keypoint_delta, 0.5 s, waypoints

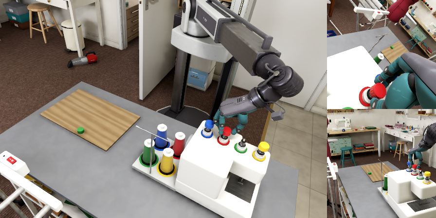R 238 525 520, 0 100 0, -98 0 21, 25, tips 13 23 122, 24 63 123, 6 64 123, -7 29 65, -17 31 57. Base. Camera 798, 4 65 76, 100 -6 0

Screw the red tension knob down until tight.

R502499499495501551504500449t501498500i500510500m500509499r499501509l499500508 B500500500
